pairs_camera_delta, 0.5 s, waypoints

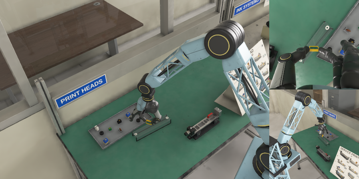R 78 172 1532, 5 72 70, -90 -27 35, 28, tips 0 -27 175, 30 95 176, 0 25 177, -30 100 174. Base. Camera 1279, -8 -73 -68

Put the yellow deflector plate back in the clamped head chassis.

position x=+121 y=-25 z=-9 rotation rx=+8.4 ry=+23.0 rz=+32.9 grip=-15 thumb thumb_x=+0 thumb_y=+11 thumb_z=-4 index index_x=+0 index_y=+0 index_z=-1 middle middle_x=+0 middle_y=-18 middle_z=-6 ring ring_x=+0 ring_y=-5 ring_z=+3 | base forward=+0 left=+0 turn_left=+0.0
